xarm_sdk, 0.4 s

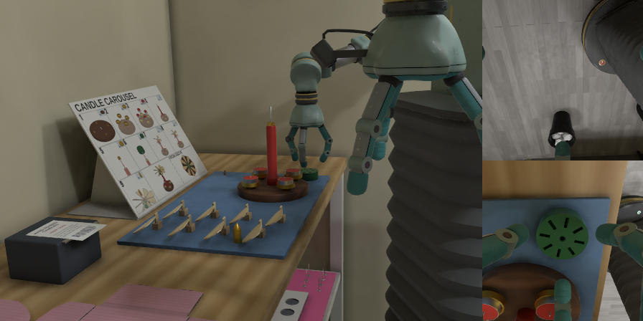R 223 -563 65, 0 1 -100, -54 84 0, 70, tips 0 -43 147, 37 21 147, -37 22 147. L 347 289 255, 0 0 -100, 0 -100 0, 142, tips 0 82 147, 71 -41 147, -71 -41 147. Base. Camera 590 781 389, -13 -96 -23, -99 15 -4
right.set_servo_cartesian([222.9, -562.5, 65.4, 179.7, 0.1, -147.2])
right.set_gripper_position(417)
right.move_thumb(0.0, -43.1, 146.5)
right.move_index(36.9, 21.2, 146.8)
right.move_middle(-37.2, 21.5, 146.7)
left.set_servo_cartesian([347.3, 288.6, 255.1, 180.0, 0.1, 0.0])
left.set_gripper_position(850)
left.move_thumb(0.0, 82.0, 146.6)
left.move_index(71.1, -41.1, 146.5)
left.move_middle(-71.1, -41.1, 146.5)
base.move(0.0, 0.0, 0.0)

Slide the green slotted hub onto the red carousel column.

right.set_servo_cartesian([222.6, -562.3, 44.8, 179.8, 0.1, -147.2])
right.move_thumb(0.0, -43.4, 146.5)
right.move_index(37.3, 21.3, 146.9)
right.move_middle(-37.0, 21.1, 147.0)
left.set_servo_cartesian([347.4, 288.7, 255.0, 180.0, 0.1, 0.0])
